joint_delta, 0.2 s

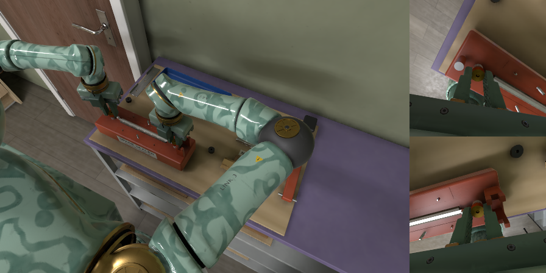R joints 107 26 -105 114 -115 93 61, 408 -78 100, 0 -1 -100, -5 -100 1, 20. L joints 85 43 -80 120 122 -118 -44, 410 161 100, 0 1 -100, 34 -94 -1, 20. Torso joints 315. Base. Camera 101 -322 739, 48 23 -85, 44 -90 1

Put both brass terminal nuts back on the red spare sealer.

R470506531498470534769480 L451497557502514445239480 B500500500
